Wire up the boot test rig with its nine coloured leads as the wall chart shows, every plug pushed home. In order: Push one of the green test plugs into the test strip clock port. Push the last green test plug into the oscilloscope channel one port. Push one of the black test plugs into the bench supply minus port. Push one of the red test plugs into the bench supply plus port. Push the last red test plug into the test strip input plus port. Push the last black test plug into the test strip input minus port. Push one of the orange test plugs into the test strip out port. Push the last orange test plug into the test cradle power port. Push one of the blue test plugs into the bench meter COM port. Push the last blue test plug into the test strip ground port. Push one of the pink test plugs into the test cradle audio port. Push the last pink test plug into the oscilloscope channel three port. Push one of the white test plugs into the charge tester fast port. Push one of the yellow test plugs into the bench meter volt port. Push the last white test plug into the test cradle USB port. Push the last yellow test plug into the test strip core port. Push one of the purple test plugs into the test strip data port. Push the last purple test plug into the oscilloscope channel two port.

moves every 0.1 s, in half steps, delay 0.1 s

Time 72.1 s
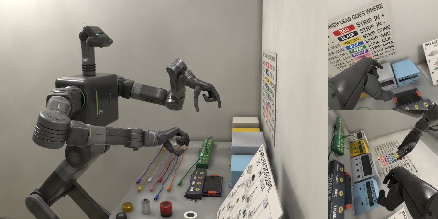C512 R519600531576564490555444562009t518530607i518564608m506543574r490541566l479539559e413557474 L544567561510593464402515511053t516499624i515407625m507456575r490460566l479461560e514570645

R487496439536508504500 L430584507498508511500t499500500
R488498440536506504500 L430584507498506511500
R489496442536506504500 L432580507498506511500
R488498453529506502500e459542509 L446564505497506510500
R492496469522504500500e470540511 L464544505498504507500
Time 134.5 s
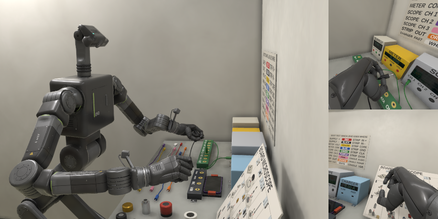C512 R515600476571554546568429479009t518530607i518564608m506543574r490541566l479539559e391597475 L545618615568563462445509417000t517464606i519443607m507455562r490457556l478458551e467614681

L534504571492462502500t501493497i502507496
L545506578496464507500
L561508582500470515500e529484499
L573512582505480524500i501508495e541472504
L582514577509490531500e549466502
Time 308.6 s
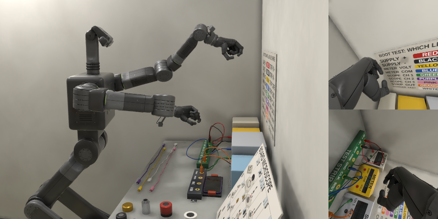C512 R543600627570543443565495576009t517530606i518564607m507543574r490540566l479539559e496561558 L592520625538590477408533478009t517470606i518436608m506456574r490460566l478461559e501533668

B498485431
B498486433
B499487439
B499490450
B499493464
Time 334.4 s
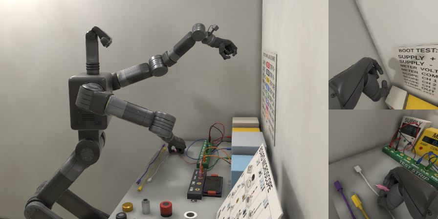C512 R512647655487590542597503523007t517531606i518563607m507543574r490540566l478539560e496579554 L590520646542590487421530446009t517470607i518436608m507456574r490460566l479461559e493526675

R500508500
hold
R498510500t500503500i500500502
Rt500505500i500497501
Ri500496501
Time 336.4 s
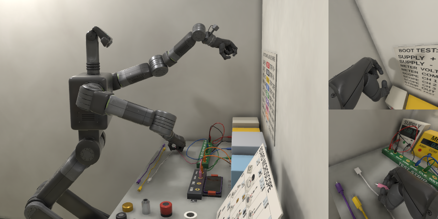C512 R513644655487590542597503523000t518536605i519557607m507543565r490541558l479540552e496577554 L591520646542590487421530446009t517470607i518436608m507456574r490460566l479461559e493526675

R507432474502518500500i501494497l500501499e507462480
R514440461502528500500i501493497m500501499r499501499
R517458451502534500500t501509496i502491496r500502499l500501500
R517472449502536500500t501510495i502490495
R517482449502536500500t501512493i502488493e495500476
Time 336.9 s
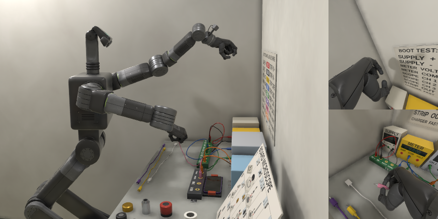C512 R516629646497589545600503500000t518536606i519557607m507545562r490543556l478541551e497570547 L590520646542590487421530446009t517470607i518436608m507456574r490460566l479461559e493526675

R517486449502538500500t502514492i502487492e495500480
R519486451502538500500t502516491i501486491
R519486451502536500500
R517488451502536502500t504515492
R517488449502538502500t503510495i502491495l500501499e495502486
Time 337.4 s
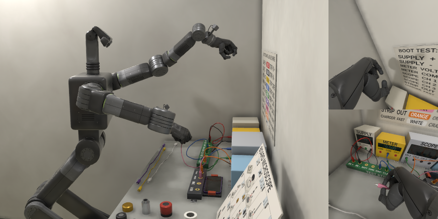C512 R522625632512588546594504467000t517536606i519557607m507545562r490543556l478541551e495571541 L590520646542590487421530446009t517470607i518436608m507456574r490460566l479461559e493526675

R519488449502538500500t502508496i501493496e497498488
R521488449502536500500
R521490449502536500500t502508497i501493497
R521492449502536500500
R521494449504536500500
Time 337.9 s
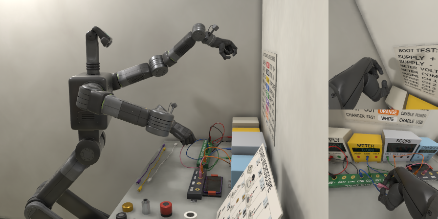C512 R528623618527587541577506437000t518536606i519557608m507545562r490543556l478542550e494572537 L591520646542590487421530446009t517470607i518436608m507456574r490460566l479461559e493526675

R523496447504538500500t501508496e493504486
R525498447504538500500e495500488
R525498447506536500500e493500486
R525502445506536502500
R527502443506538502500
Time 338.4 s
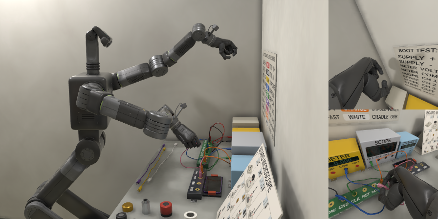C512 R536622603539585534551511415000t518536606i519557608m507545562r490543556l478542550e491573533 L591520646542590487421530446009t517470607i518436608m507456574r490460566l479461559e493526675

R527502445506538500500
R527504445506536498500
R527504445506536500500e493502488
R527504445508536500500e495498490
R529502445508536500500
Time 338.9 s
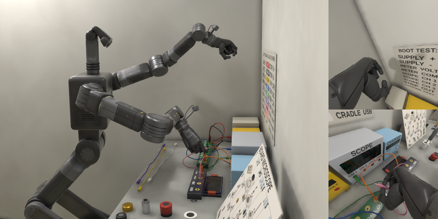C512 R544624587548584524519517403000t518536606i519557608m507545562r490543556l478542550e489575529 L591520645542590487421530446009t517470607i518436608m507456574r490460566l479461559e493526675

R529504447506536500500
R529510449504536502500
R526520455502534506500
R522538469495528516500
R519550485489518521500e520510547
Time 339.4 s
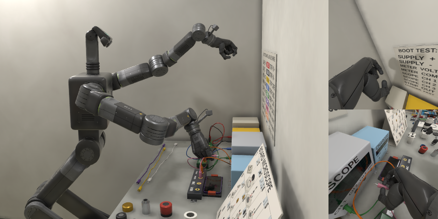C512 R552628573551585511487521403000t518536606i519557608m507545562r490543556l478542550e488577528 L591520645542590487421530446009t517470607i518436608m507456574r490460566l479461559e494526675

R524546493489512519500i501491496l500500501e523506551
R534532494491508514500e520502547
R534514494t501510494i502490494
R530502494t501509496i502491495
R516498495500500500500t500508496i501492496l501500500
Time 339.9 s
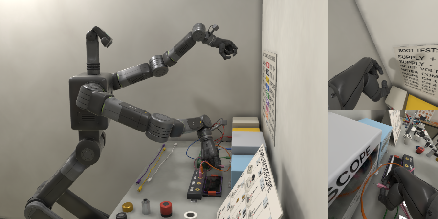C512 R560638570540592501476511404000t518536606i519557608m507545562r490543556l478542551e493578540 L591520646542590487421530446009t517470607i518436608m507456574r490460566l479461559e493526675

R504496498
Rt501508496i501492496
hold
hold
hold
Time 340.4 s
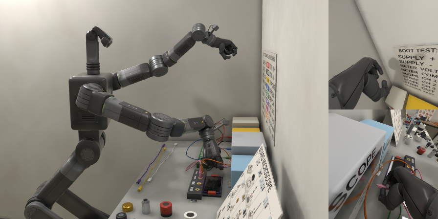C512 R561638570539592501476511404000t517536606i518557608m507545562r490543556l478542551e493578541 L591520646542590487421530446009t517470607i518436608m507456574r490460566l479461559e494526675

R502496502500504500500
R508496502500508500500
R510496503
R506496500
R504496498500500498500
R506496498
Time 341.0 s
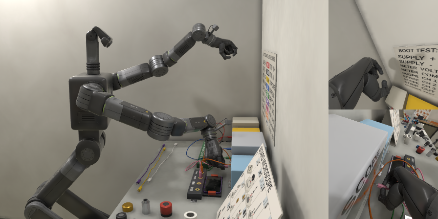C512 R563638570539592500473511404000t517536606i518557608m507545562r490543556l478542551e494578544 L591520646542590487421530446009t517470607i518436608m507456574r490460566l479461559e493526675

R506498498
R504496500
R502496500
hold
Rt501510495i502491495
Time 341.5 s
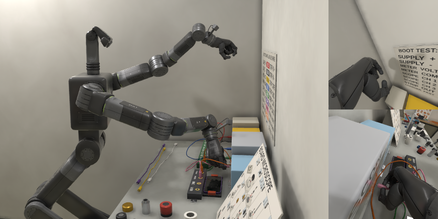C512 R565638569540592500473512404000t517536606i518557608m507545562r490543556l478542551e494577544 L590520646542590487421530446009t517470607i518436608m507456574r490460566l479461559e493526675

R500498502t502511494i503489493
Rt502514493i503487492
R504496502t502515492i501484490
R510494502t503516491i499483488
R510496501i503483489
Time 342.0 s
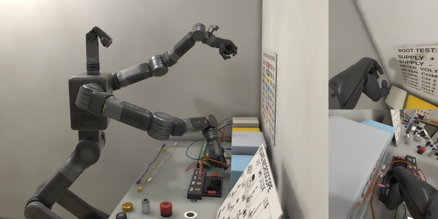C512 R565638569540592500473512405000t516537606i519557608m507545562r490543556l478542551e494577545 L591520645542590487421530446009t517470607i518436608m507456574r490460566l479461559e494526675

R512496499
R512496499
R514496499
R514496499
R516496499
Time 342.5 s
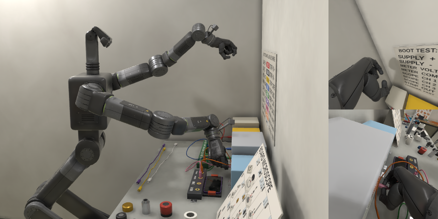C512 R567638569540592500472511405000t515537605i518557608m507545562r490543556l478542551e495577547 L590519646543590487421530446009t517470607i518436608m507456574r490460566l479461559e493526675

R516496499
R512496499
hold
hold
hold
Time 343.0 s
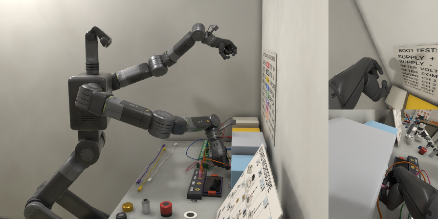C512 R568638569540592500472512405000t515537605i518558608m507545562r490543556l478542551e495577548 L590519646543590487421530446009t517470607i518436608m507456574r490460566l479461559e493526675

R500498498
R492500498t504512494i503487493
R492500500t501504498i501495498
Rt499500500i500501500
Rt499499500
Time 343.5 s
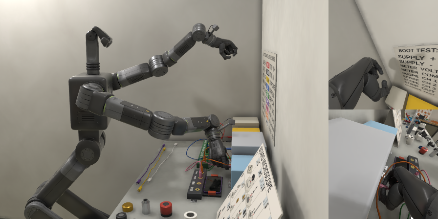C512 R568638569540591500473512404000t516537606i518557608m507545562r490543556l478542551e495577546 L591520646542590487421530446009t517470607i518436608m507456574r490460566l479461559e494526675

Rt499499500i500502500
Rt500498500i500502500
Rt500495500i499506500m500499502r500499501l500499501
Rt501494500m500499506r500500503l501498504
Rt502495500m499500507r500499505l500499503
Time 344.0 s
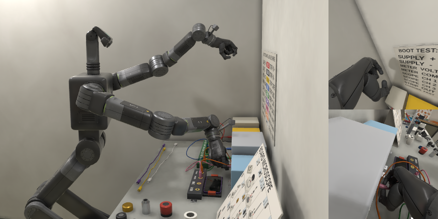C512 R567638569540592500473512404005t515533606i518561608m507545563r490543556l478542551e495577546 L591520646542590487421530446009t517470607i518436608m507456574r490460566l479461559e494526675

R498496500t502499500i500500499m499500506r500497505l501498505
Rm500500506r500498505l500499503
Rm500500502r500499504l500500503
Rm500500502l500500502
Rm500500502r500500502
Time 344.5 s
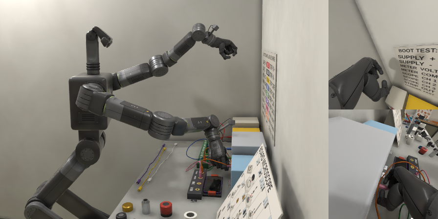C512 R567638569540592500473512404010t517529606i518564608m506544572r490540563l478540557e495577546 L591520646542590487421530446009t517470607i518436608m507456574r490460566l479461559e494526675

Rm500500502r500500502
Rl500500501
R498490500502496494500m500500501
R496484500507490488500
R496478498509486482500l501499501
R494474498511482477500e481490441
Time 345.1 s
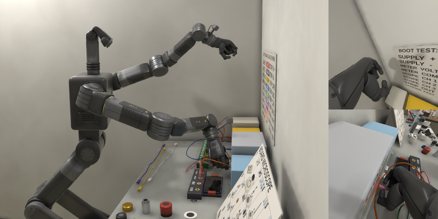C512 R567636569545589505478516404009t517530606i518564608m506544574r490541566l478540559e494577542 L591520646542590487421530446009t517470607i518436608m507456574r490460566l479461559e494526675

R492466498511480473500e475490435
R488456499511480473500e467502436
R482446503510482470500e461516444
R478436507508482468500t500497500i500503500e456524450
R467428516504482468500e458532462
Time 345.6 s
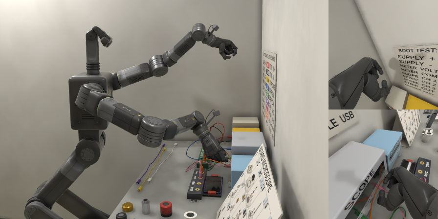C512 R565624569564574522501528404009t517530606i518564608m506544574r490541566l479539560e486577525 L591520645542590487421530446009t517470607i518436608m507456574r490460566l479461559e493526675

R458428532502480470500e463540476
R449446556497476478500e472546499
R446470577491472488500e489536513
R447490589488468495500e505520524
R449504594488468499500e512514531
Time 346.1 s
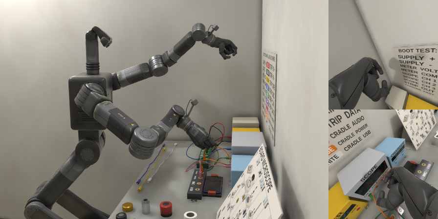C512 R554610583570561536528523407014t517527606i518567608m506544574r490541566l479539560e478587521 L590520645542590487421530446009t517470607i518436608m507456574r490460566l479461559e493526675

R449510594488468501500e516512537
R447510595486468503500e520512541
R449510594486470503500e522510545
R449510596488468503500e522510549
R449510594488468503500e521508551
